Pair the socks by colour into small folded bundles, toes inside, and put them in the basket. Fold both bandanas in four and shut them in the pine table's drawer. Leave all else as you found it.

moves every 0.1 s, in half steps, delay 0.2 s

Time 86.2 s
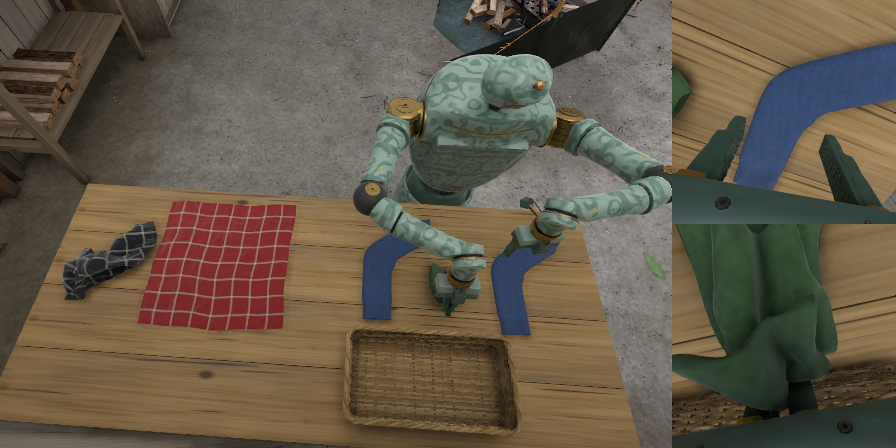C561 R583768328498595469600500494008e526714388 L634747363500600500599500511069e703691386

hold
hold
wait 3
Re502524498
R500498502e502536498
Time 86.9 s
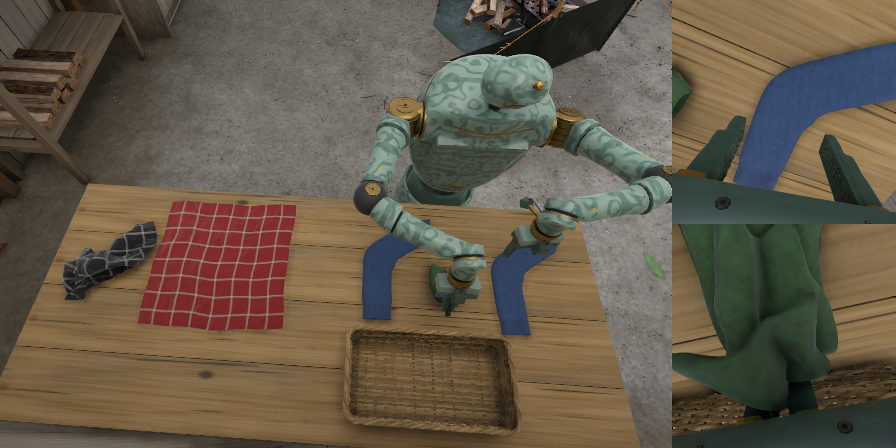C561 R583768328498595469600501494008e526713388 L634747363500600500599500511069e703691386

R499492506506500499500e507522497
R500480512514500498500
R503474519520500499500
R504474523520500499500
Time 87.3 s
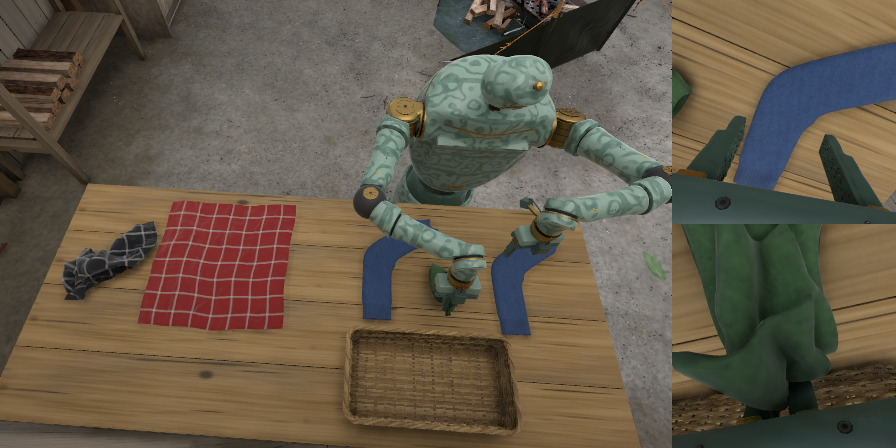C561 R583767329498596472600500494008e526718388 L634748363500600500599500511069e703691386

R502476523520500499500
R500480522522500500500
R502484523523500498500
R502488525521500497500
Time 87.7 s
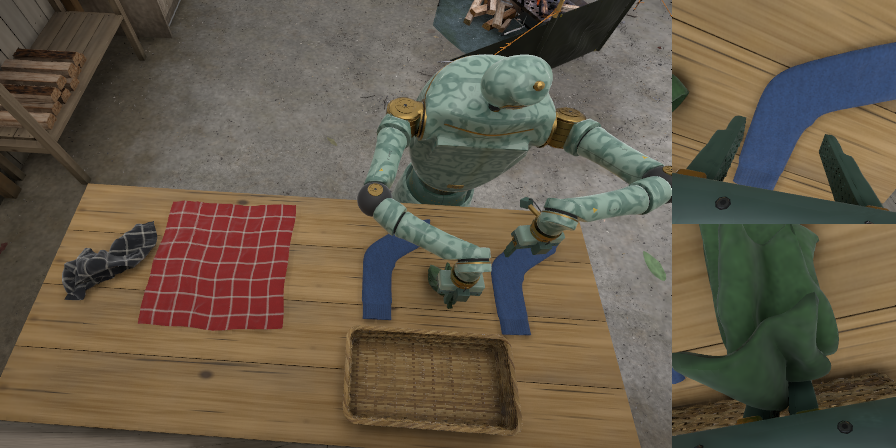C561 R584762333499599489600500494008e529712387 L634747363500600500599500511069e703691386

R500492524520500499500
R502494527522500500500
R504496527522500500500
R503496529520500499500
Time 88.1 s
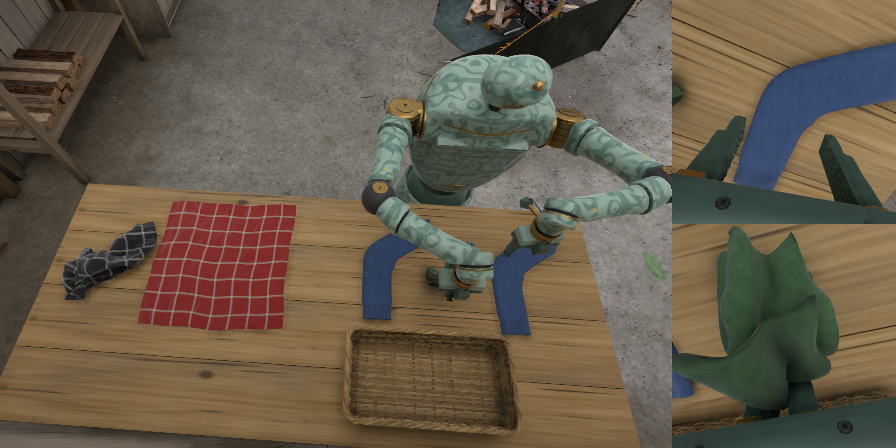C561 R584760338500600505600500494008e532710386 L634747363500600500599500511069e703691386

R501496529520500499500
R501496531523500498500
R503498531523500498500
R503498529520500499500
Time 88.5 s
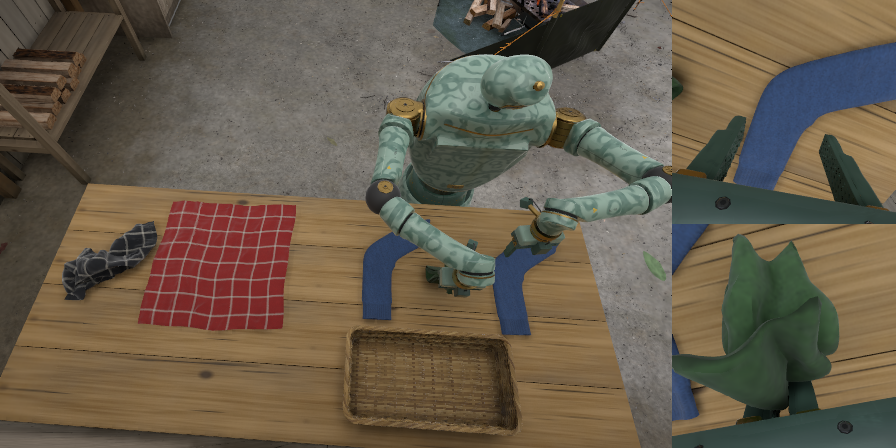C561 R585760343501598518600500494008e533709386 L634747363500600500599500511069e703691386

R502498527518500499500
R502500527516500499500
R502504527512500500500
R502506525512500500500
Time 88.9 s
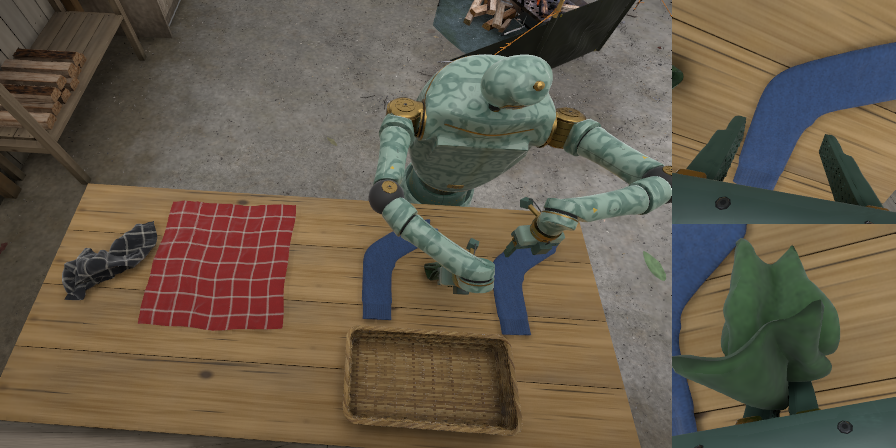C561 R585759349502595533600500494008e535708385 L634748363500600500599500511069e703691386

R502508525512500500500
R502512525512500500500
R502516525512500498500e500532498
R500516522511500498500e498554498
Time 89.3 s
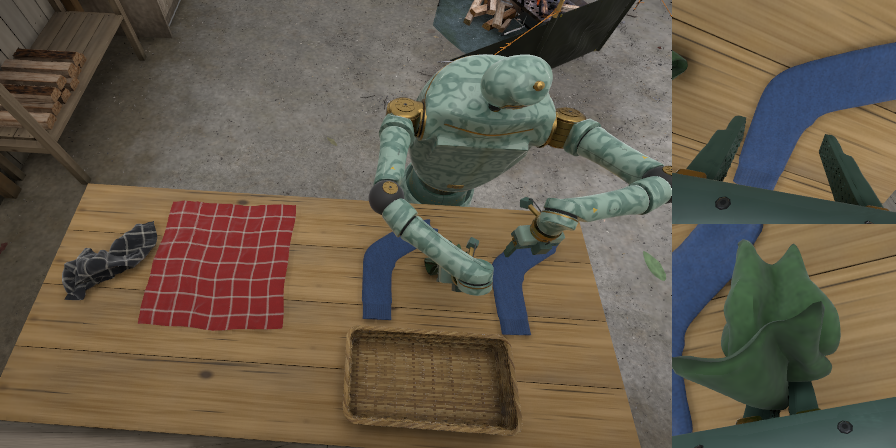C561 R586761353502591541600500494008e535709385 L634747363500600500599500511069e703691386

R498514514508502499500e500548500
hold
R499500504500500500500
hold
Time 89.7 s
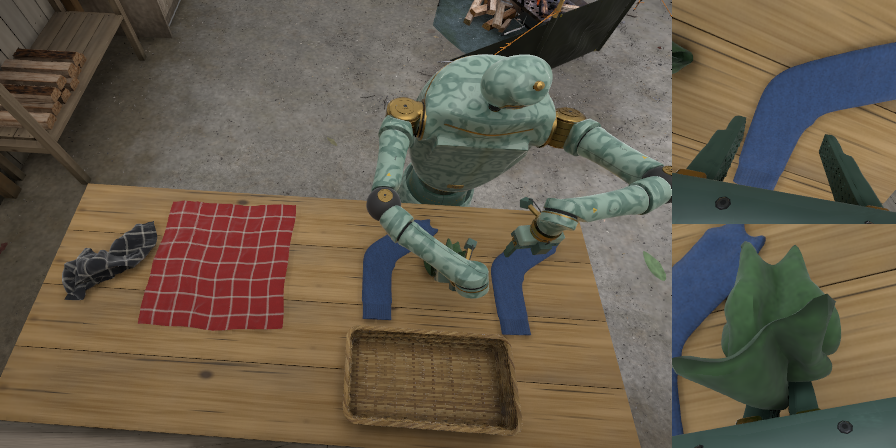C561 R585764357503588547600500493008e535716385 L634747363500600500599500511069e703691386

hold
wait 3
R500498500
R501492494494500501500
R500484486486498502500
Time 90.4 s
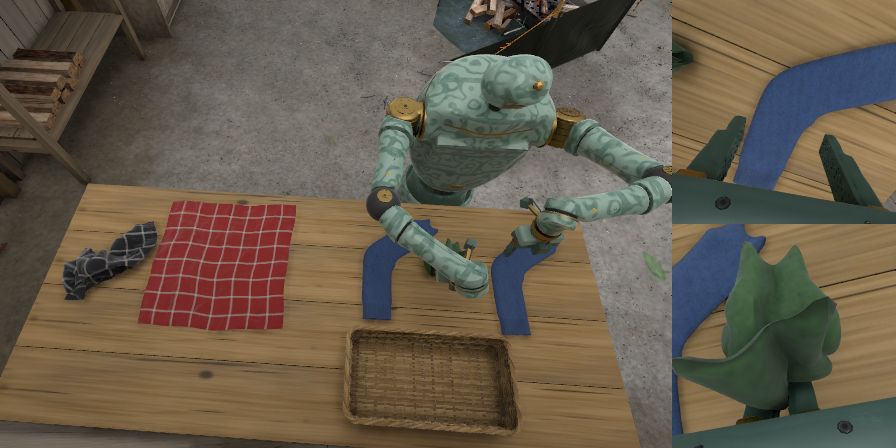C561 R585764357503588546600500494008e535717385 L634748363500600500599500511069e703691386

R499482480482498501500
R497486479482500501500
R498490477482500501500
R498492477480500501500
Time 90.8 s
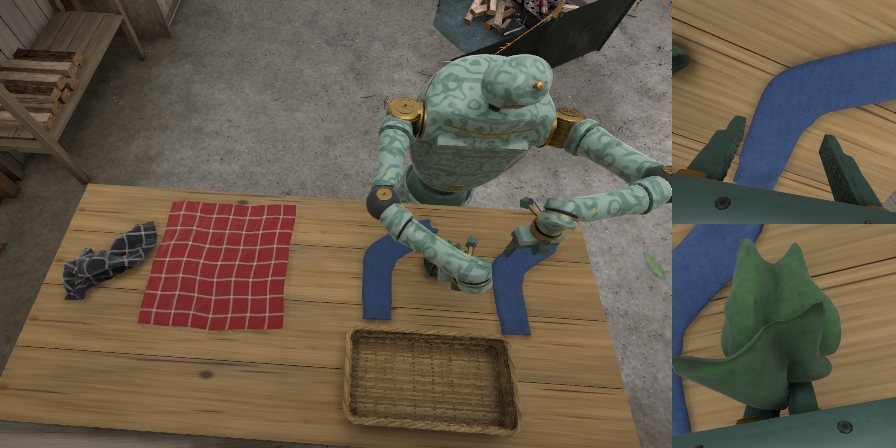C561 R585761353502593538600500494008e534715385 L634747363500600500599500511069e703691386

R498494475480500501500
R498496475479500503500
R498498475479500503500
R498500475480500501500
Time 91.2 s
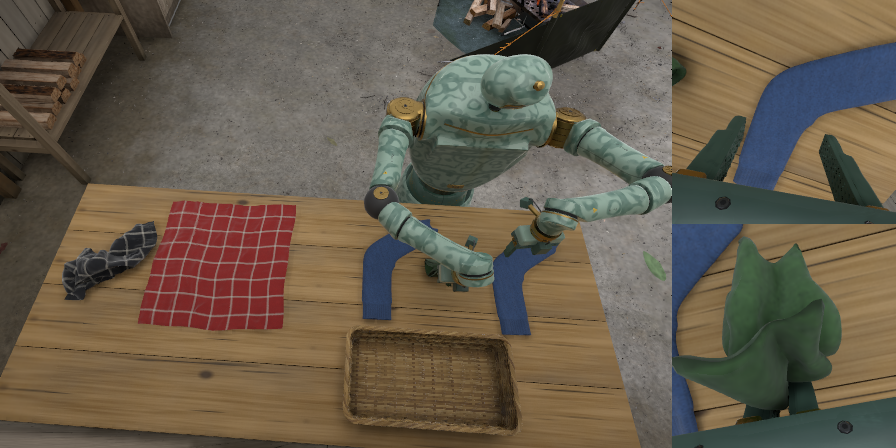C561 R585760347501597522600500494008e533715386 L634747363500600500599500511069e703691386

R496502473480500501500
R496504473480500501500
R498504473480500501500e500524500
R498506473480500501500
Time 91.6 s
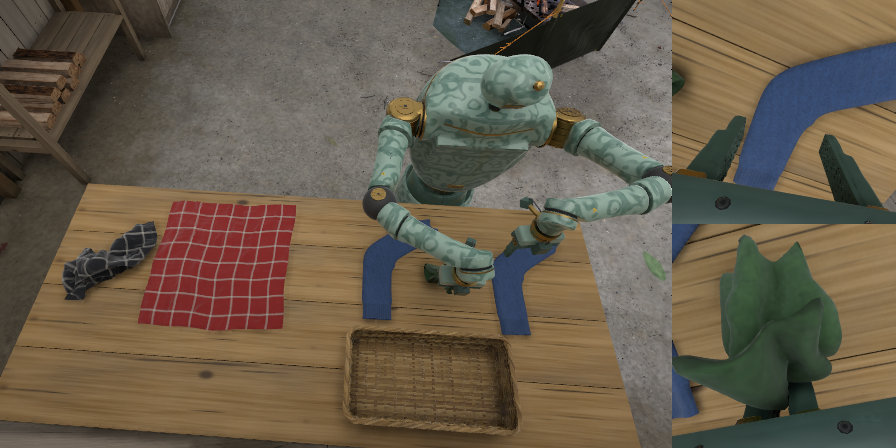C561 R584760342500600510600500494008e532716386 L634748363500600500599500511069e703691386

R498506475479500503500
R498508477479500503500
R497508479480500501500
R497512479482500501500
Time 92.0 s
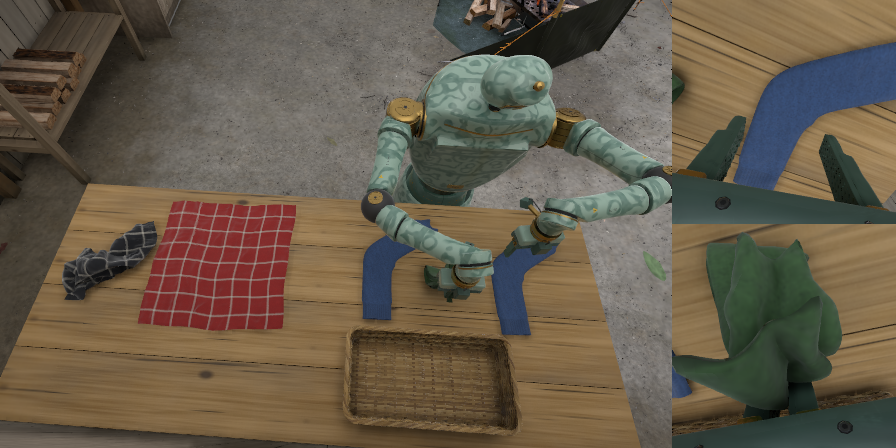C561 R584762336499600495600501494008e531721386 L634748363500600500599500511069e703691386

R497514479482500501500
R499518480482500501500
R497522479482500501500
R497522481482500501500
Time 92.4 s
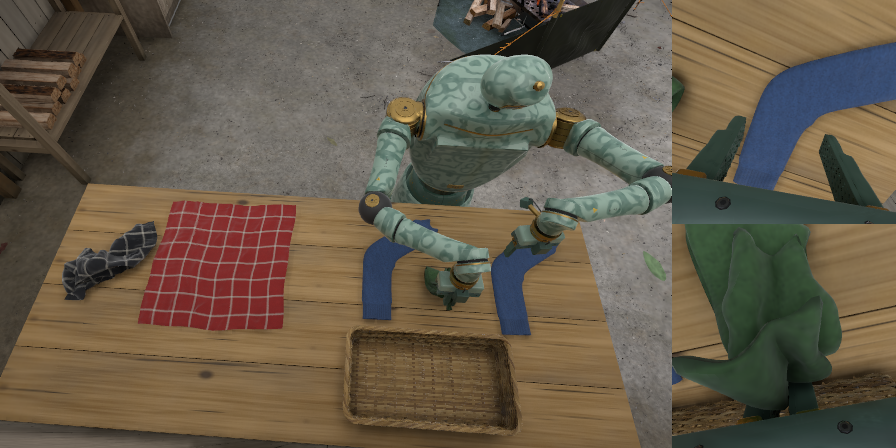C561 R584765331499598482600500494008e530724387 L634747363500600500599500511069e703691386

R498522486482500501500
R500522488482500501500
R500522490484500501500
R499524492486500502500
